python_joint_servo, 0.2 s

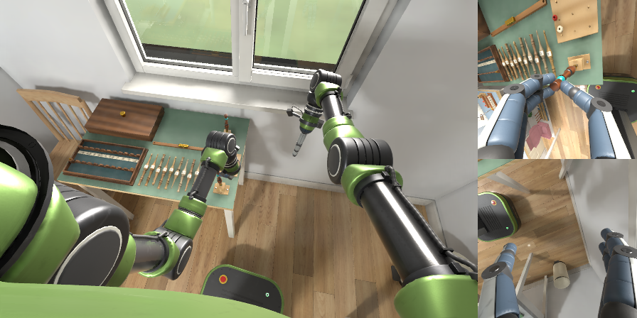R joints -13 55 26 14 -113 23, 680 -56 287, 9 1 -100, 99 -14 9, 126, tips 0 -75 146, 12 74 147, -12 74 147. L joints -4 2 96 15 -99 84, 487 224 188, 9 41 -91, -17 -89 -42, 6, tips 0 12 145, 12 -12 147, -12 -11 146. Torso joints 824. Camera 100 20 1034, 48 15 -86, 29 -96 0
right.servo_j([-0.230, 0.966, 0.459, 0.251, -1.980, 0.399])
right.gripper.move(0.126)
right.move_thumb(0.000, -0.075, 0.146)
right.move_index(0.012, 0.074, 0.147)
right.move_middle(-0.012, 0.074, 0.147)
left.servo_j([-0.064, 0.037, 1.669, 0.267, -1.725, 1.475])
left.gripper.move(0.006)
left.move_thumb(0.000, 0.012, 0.145)
left.move_index(0.012, -0.012, 0.147)
left.move_middle(-0.012, -0.011, 0.146)
torso.move(0.824)

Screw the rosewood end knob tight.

right.servo_j([-0.230, 0.969, 0.453, 0.251, -1.977, 0.398])
left.servo_j([-0.041, -0.009, 1.718, 0.189, -1.890, 0.803])
left.gripper.move(0.000)
left.move_thumb(0.000, 0.005, 0.142)
left.move_index(0.012, -0.004, 0.144)
left.move_middle(-0.012, -0.005, 0.144)
